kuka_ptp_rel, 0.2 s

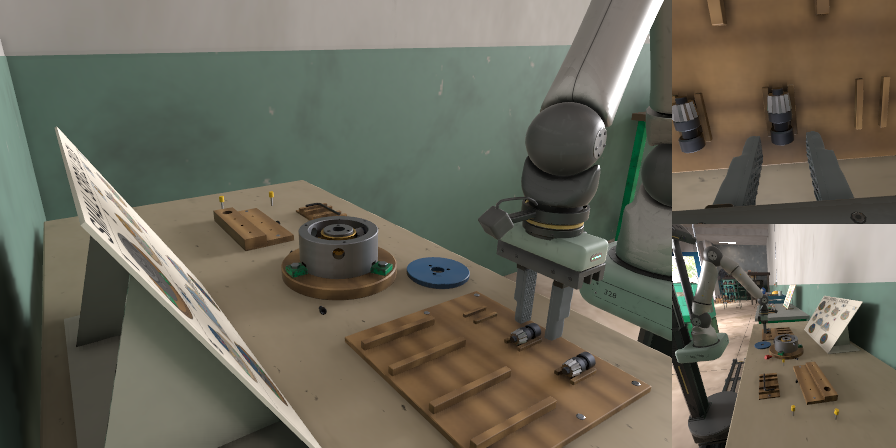R joints 6 17 15 124 -6 41 14, 440 52 30, 0 0 -100, -1 -100 0, 34. Torso joints 451. Camera 905 367 348, -47 -82 -35, -86 50 -2

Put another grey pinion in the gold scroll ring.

PTP_REL {A1 -0.05, A2 0.30, A3 -0.06, A4 0.02, A5 -0.12, A6 -0.31, A7 0.08}
